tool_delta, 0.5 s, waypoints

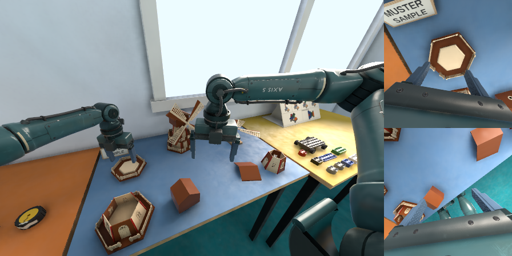R 65 280 310, 0 100 -1, 99 0 -12, 110. L -287 377 398, 1 100 -1, 100 -1 -9, 84. Base. Camera 449, 0 50 87, 100 0 0

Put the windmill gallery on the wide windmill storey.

R500500500500500500500 L515507508500500500500 B500500500
